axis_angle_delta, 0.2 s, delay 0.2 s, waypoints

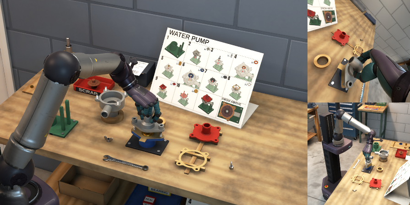R 568 -98 122, 0 -4 -100, 28 -96 4, 23, tips 15 28 124, 24 65 125, 6 66 125, -10 42 56, -22 42 51. Base. Camera -594 -1039 1187, 65 51 -56, 63 -78 2

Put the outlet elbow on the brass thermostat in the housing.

position: 0.0 0.1 -1.0; gripper: 0.8; thumb: 0.2 2.0 -0.6; index: -0.2 -1.0 -0.3; middle: 0.0 -0.9 -0.3; ring: 0.0 -0.1 0.1; little: 0.1 -0.1 0.1
base: 0.0 0.0 0.0
